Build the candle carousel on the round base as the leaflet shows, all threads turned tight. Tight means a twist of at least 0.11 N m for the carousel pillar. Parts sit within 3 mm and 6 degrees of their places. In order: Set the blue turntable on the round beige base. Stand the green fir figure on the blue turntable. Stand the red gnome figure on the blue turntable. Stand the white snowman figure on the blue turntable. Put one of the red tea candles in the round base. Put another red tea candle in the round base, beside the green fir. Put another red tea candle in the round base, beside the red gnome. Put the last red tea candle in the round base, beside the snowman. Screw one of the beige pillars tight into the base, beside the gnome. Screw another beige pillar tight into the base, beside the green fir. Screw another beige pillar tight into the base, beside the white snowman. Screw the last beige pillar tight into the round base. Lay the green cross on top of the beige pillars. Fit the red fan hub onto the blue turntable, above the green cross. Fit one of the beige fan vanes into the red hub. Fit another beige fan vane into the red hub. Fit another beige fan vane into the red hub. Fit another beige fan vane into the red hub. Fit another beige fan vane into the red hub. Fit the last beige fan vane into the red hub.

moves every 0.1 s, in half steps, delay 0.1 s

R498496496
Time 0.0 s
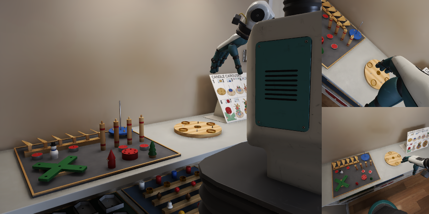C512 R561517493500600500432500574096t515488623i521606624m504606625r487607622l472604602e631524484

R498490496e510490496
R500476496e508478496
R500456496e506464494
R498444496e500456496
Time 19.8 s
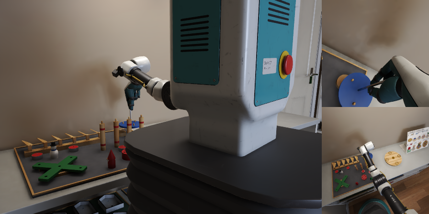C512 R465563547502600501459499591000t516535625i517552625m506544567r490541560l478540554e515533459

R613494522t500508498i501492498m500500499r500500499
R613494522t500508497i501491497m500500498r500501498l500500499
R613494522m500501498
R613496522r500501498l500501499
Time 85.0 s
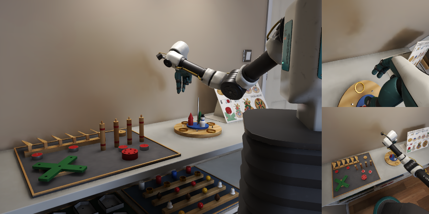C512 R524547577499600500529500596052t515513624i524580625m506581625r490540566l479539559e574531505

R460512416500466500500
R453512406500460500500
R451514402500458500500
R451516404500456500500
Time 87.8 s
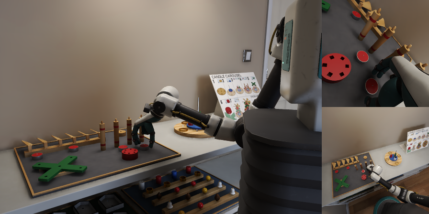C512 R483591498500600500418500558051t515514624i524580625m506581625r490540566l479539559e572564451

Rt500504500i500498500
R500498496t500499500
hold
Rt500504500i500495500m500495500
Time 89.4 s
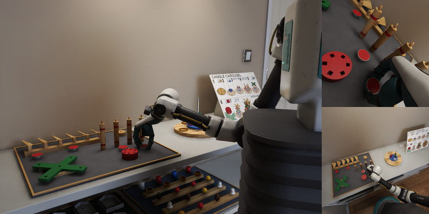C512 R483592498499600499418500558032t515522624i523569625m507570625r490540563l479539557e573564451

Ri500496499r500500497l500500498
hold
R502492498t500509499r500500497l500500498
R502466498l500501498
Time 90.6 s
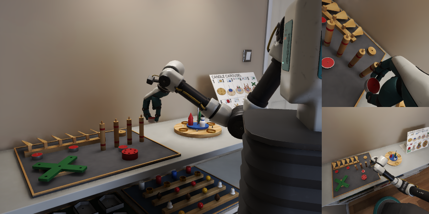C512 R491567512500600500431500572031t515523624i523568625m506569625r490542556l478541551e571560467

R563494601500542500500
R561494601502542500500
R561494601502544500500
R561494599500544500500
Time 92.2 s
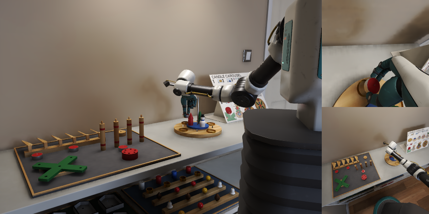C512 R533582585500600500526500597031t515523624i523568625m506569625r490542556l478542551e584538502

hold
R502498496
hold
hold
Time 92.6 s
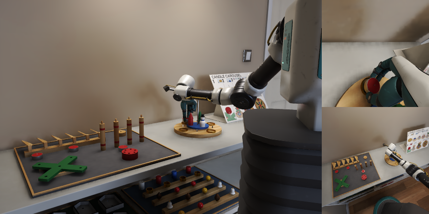C512 R533586585500600501527500596031t515523624i523568625m506569625r490542556l478542551e582540500

R500500500
R500504502498500500500
R500504500
R500500498
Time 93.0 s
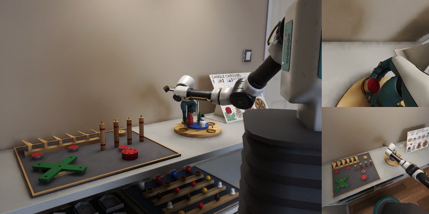C512 R533587586500600500527500596031t515523624i523568625m506569625r490542556l478542551e581540500

R502500496
R502500496
R502502496
R502502498
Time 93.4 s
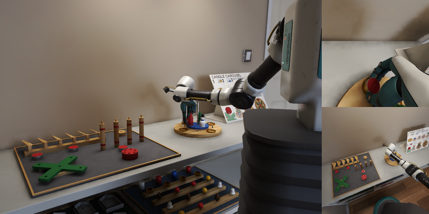C512 R533588586500600500526500596031t515523624i523568625m506569625r490542556l478542551e581540500

hold
Rt499511498
hold
hold
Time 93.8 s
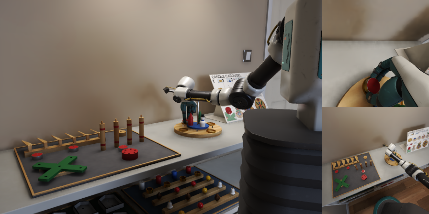C512 R533588586500600500526500596031t515523624i523568625m506569625r490542556l478542551e581540500

R500500498
Rt500509498i500496499m500496499
R500502496t500503500i500499500m500499500
Rt500499500i500501500m500501500
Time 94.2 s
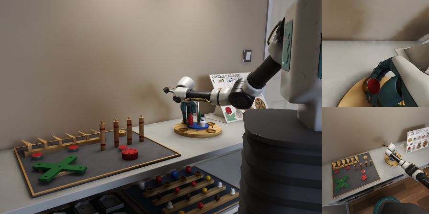C512 R533588586500600500527500596031t514522624i524568625m506569625r490542556l478542551e580540500

Rt500497500i500504500m500504500
R502500498t500495500i500506500m500506501
Rt501494500i500508500m500509501r500500503l500499504
Rt501497500m501511502r500499504l500499503
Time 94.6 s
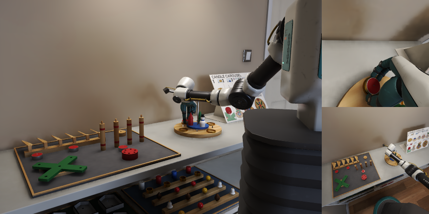C512 R533588586500600500527500596039t514518624i524573625m506570624r490542556l478542551e580540500

Rm501508501r500498507l501498506
Rm501501500l500499503
Rm500498500r500501503l500500503
Rr500500502l500500502
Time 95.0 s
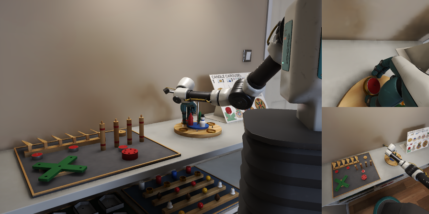C512 R533589586500600499526501596048t515516624i524577625m507579625r490541563l478540557e580540500

Rr500500502
hold
Rr500499501l501500501
R500480496
R500450494
R493420486t500498500i500503500m500503500
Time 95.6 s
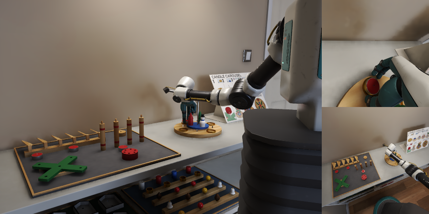C512 R533587586500600500527500596047t515516624i524577625m506578625r490540566l479540559e581540500

R481400471500498500500
R463406448500496500500t500498500
R446426427
R434454411498496500500
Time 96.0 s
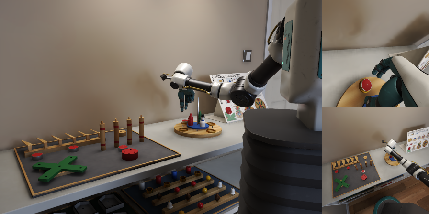C512 R529571581500600500525500597051t515514624i524580625m506580625r490540566l479540559e583538502

R425470404498494500500
R423480402500494500500
R425482402500494500500
R425482402500494500500
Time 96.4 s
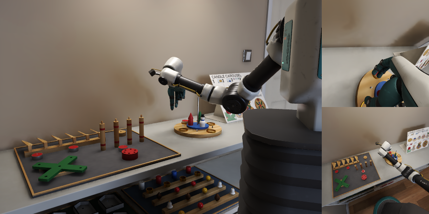C512 R513564560499600500522500598051t515514624i524580625m506581625r490540566l479540559e573543494

R427482403500494500500
R427482403
R425482402500496500500
R425482400500494500500
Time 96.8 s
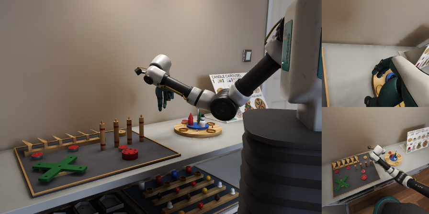C512 R499561542499600500519500598051t515514624i524580625m506581625r490540566l479540559e559547480

R425484402500494500500
R427484403500494500500
R427482403500494500500
R427482401500494500500
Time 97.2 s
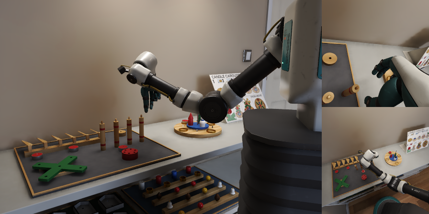C512 R486559525500600500515500599051t515514624i524580625m506581625r490540566l479540559e546545465

R425484402498494500500
R427496405
R431514409500496500500
R446542427500496500500
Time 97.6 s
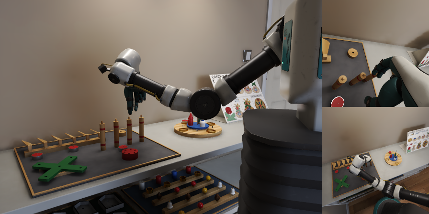C512 R469557503500600500511500599052t515514624i524580625m506581625r490540566l479540559e535540450

R463566448
R481584471500498502500
R493594486
R500590494
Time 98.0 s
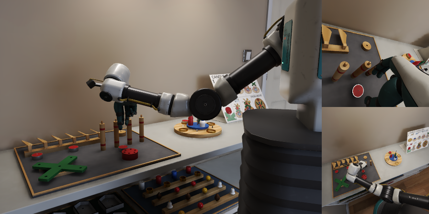C512 R462572494500600500509500600052t515514624i524580625m506581625r490540566l479540559e534539443

R502580498
R502556498
R502526498
hold
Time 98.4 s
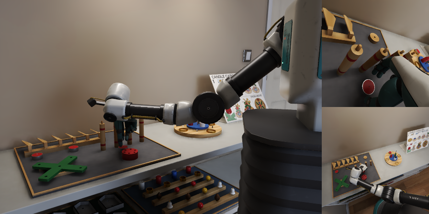C512 R462586494500600500509500600052t515514624i524580625m506581625r490540566l479540559e536541443

hold
R502514500
R502530500t500501500m500499500
R504530500500500498500t500506500i500498500m500497500
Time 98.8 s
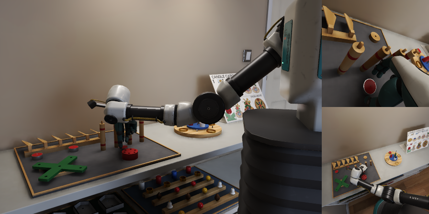C512 R462589494500600500509500600052t515514624i524580625m506581625r490540566l479540559e536542443

R502512500t500501500i500500501m500499500
Rt500505500i500497500m500498500
Rt500499500i500499500m500499500
R502496496t500504500i500495500m500495500
Rt500504500i500495500m500495500
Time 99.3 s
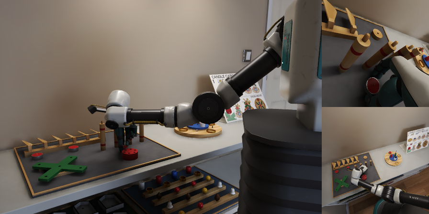C512 R462592495501600500509500600045t515518624i524578626m506578625r490540566l479540559e536542444

Ri500495500m500495500
Rt500504500i500494500m500495500
Rt500504500i500494500m500495500
Rt500504500i500494500m500495500
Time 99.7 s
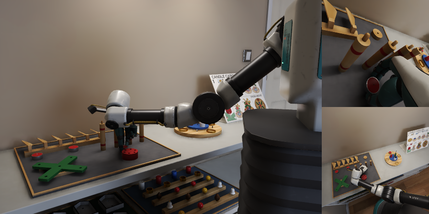C512 R462592494501600500509500600035t515522625i524572626m506572625r490540566l479540559e536542443

Rt500501500i500498500m500499500
Rt501506499i500497499m500498499
Rt501511497i499495498m500497498r500500497l500500498
Rt501513497i499494498m500495498
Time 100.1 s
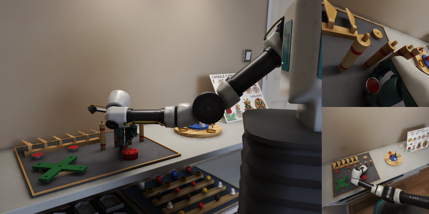C512 R462592494501600500509500600032t515522625i524570626m506569625r490540566l479540559e536542443

Rr500500497l501500497
Ri499493499m500494499r500500497
Rr500500497l501500498
Rr500500497l500500498
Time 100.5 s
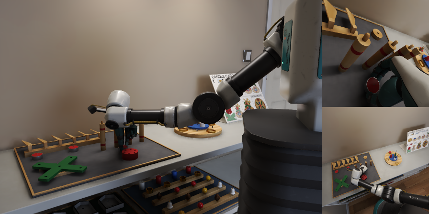C512 R462592494501600500509500600031t515523624i524570625m506569625r490540562l479540556e536542443

hold
Rr500501497l500500498
R502482498
R502458498l500501498
R500426498
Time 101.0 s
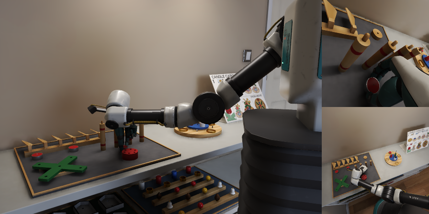C512 R462591494501600500509500600031t515523624i524569626m506569626r491540558l479540553e536542443

R500402498r499501499
R502390500
R508386504500496500500r500501499l500501499
R517394521500490500500
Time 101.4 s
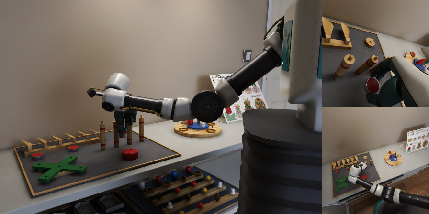C512 R462577495500600500509500600031t515523624i524569626m506569626r490541557l479541552e535540443

R532408542500480500500
R547430564500472500500r499502499
R556454575500466500500
R560472581502462500500
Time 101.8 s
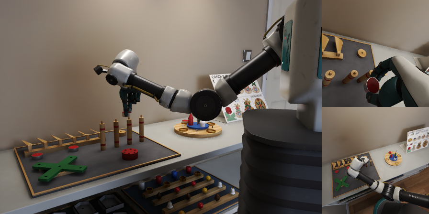C512 R467556502500600500497500600031t515523624i524569626m506569626r490542556l478542551e536540448

R558478581502462500500
R560478581502462500500
R558478581500462500500
R560480581500462500500
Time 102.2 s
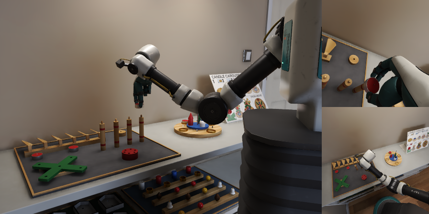C512 R479552519500600500471500596031t515523624i524569626m506569626r490543556l478542551e546546463

R560480583500462500500
R560480581500462500500
R558478583500462500500
R554480573500464500500
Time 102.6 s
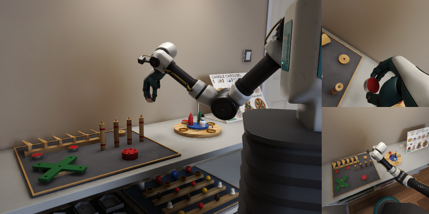C512 R490549536500600500447500585031t515523624i524569626m506569626r490543556l478542551e562546485

R545482560500470500500
R532486538500480502500
R515490517
hold
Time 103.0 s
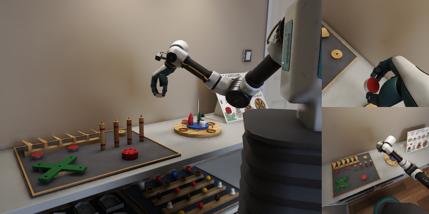C512 R499546549501600500431500572031t515523624i524569626m506569626r490543556l478542551e579538501

hold
hold
hold
hold
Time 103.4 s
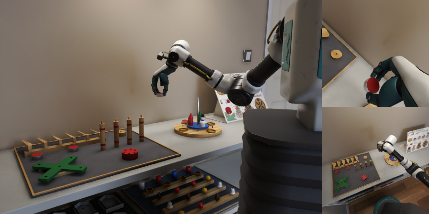C512 R500546550500600500430500571031t515523624i524569626m506569626r490543556l478542551e581537502

B500499496
B499496484
B497493467
B495489451
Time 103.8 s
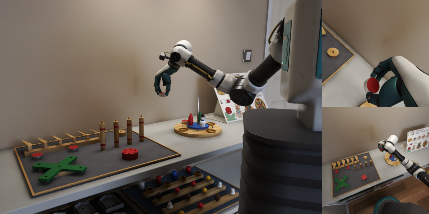C512 R505546553500600500432500574031t515523624i524569626m506569626r490543556l478542551e583537503

B494487440
B493485435
B493485434
B494487440
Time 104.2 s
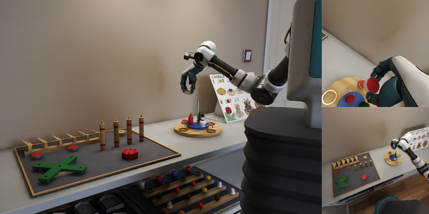C512 R539546571500600500447500585031t515523624i524569626m506569626r490543556l478542551e606537507

B495490450
B497493466
B499496482
hold
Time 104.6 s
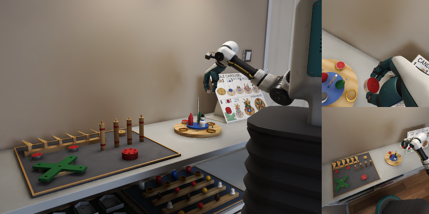C512 R565546579500600500458499591031t515523624i524569626m506569626r490543556l478542551e625537507

hold
hold
hold
hold
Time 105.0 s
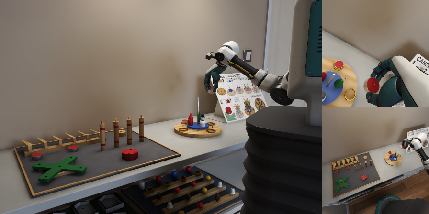C512 R565546579500600500458500591031t515523624i524569626m506569626r490543556l478542551e626537507

hold
hold
hold
R500528498
R500564498
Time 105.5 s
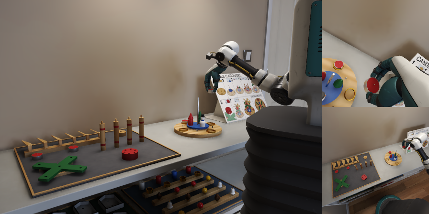C512 R565546579500600500458500591031t515523624i524569626m506569626r490543556l478542551e626537507

R502598498
R502608500
R502616498502500500500
R502614498
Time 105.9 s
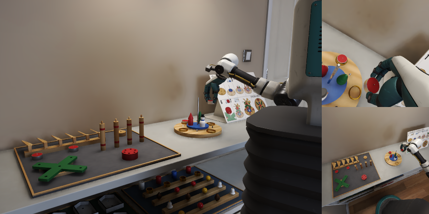C512 R566563579500600500458500591031t515523624i524569626m506569626r490543556l478542551e628543502

R502600498
R502574498
R500542496
R500514498
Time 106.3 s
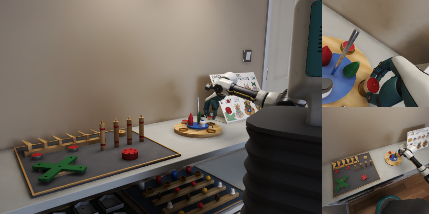C512 R566584579500600501458500591031t515523624i524569626m506569626r490543556l478542551e627549495

hold
hold
hold
R500498496
R502500498500500498500
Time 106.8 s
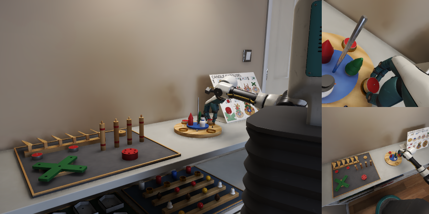C512 R566586580500600501458499591031t515523624i524569626m506569626r490543556l478542551e626550495

R502500498
R500500498
R500500496
R500502498
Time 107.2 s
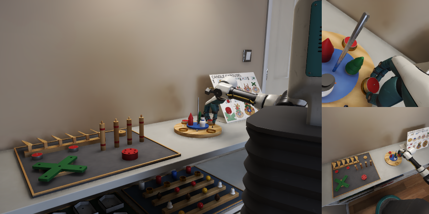C512 R566587580501600501458500591031t515523624i524569626m506569626r490543556l478542551e626550495

R500502498
R500502498
hold
hold
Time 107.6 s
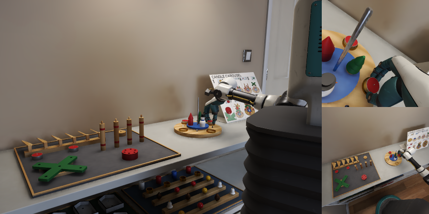C512 R566588580501600501458500591031t515523624i524569626m506569626r490543556l478542551e626550494

Rm499494497
hold
hold
R500498498
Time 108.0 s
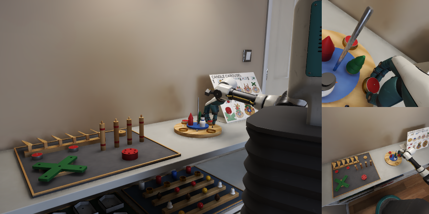C512 R566588580501600501458500591031t515523624i524569626m506568625r490543556l478542551e626550494

R500500498t501509499i500495499m500496499
Rt500503500i500498500m500499500
Rt500499500i500501500m500501500
Rt500497500i500504500m500503500
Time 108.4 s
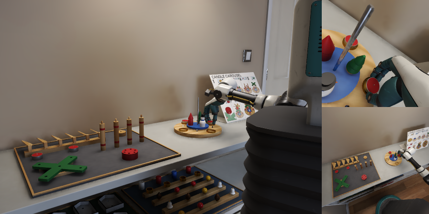C512 R566588580501600501458500591032t515522625i524570626m505569625r490543556l478542551e625550494

Rt500495500i500505500m500505500
Rt500494499i500508499m500508500r500498504l500498504
Rt500497500i500505500m501509501l500499503
Rm501504500r500498507l501498505
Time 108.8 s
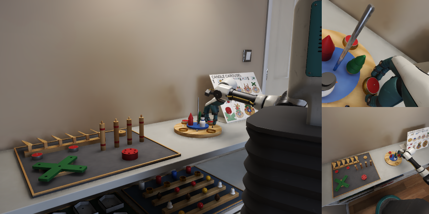C512 R566588580501600501458500591042t515517624i524575626m506574625r490543557l478541552e625550494

Rr500500504l501500503
Ri500499500m500499500r500500504l500500503
Rl500500502
Rr500500502
Rr500500502l501500501
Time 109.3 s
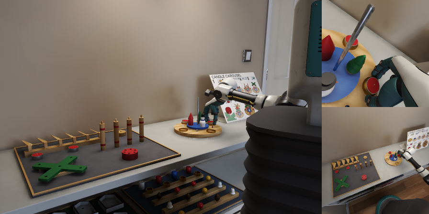C512 R566588580501600501458500591046t515516625i524577626m506578625r490541565l478540558e625550494

Rl501500501
R500480498t500497500i500503500m500503500r500499501
R500454496
R500422498m500502500
R500400496
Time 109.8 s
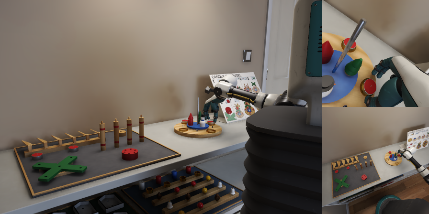C512 R566585580501600501458500591050t515515625i524579626m506580625r490540566l479540559e626550495

R500386498
R500382496
R488386495500494500500
R467394488500486500500
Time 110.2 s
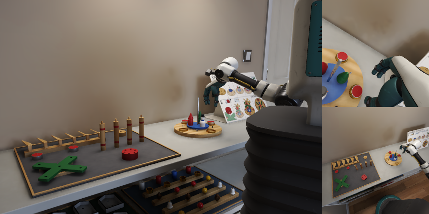C512 R566562579501600501458499591052t515514625i524580626m506580625r490540566l479540559e628544501

R443414481498476500500
R423444474498466500500
R412472470500462500500
R410488470500460500500
